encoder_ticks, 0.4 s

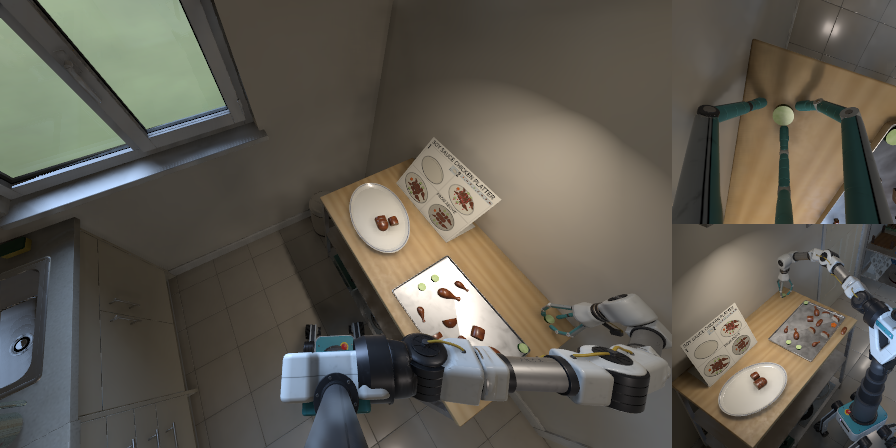R joints 47 101 -100 43 -41 62 6, 144 -892 14, 2 -3 -100, -21 98 -3, 47, tips 0 -36 201, 23 13 200, -23 14 200. Torso joints 378. Base. Camera 56 -7 1036, 49 -2 -87, -4 -100 0
2586,3200,909,2538,1585,2749,2119,47,0,-36,201,23,13,200,-23,14,200,378,0,0,2048

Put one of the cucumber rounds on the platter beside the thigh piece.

2582,3166,906,2476,1599,2800,2095,30,0,-23,200,17,10,200,-16,9,200,378,0,0,2048
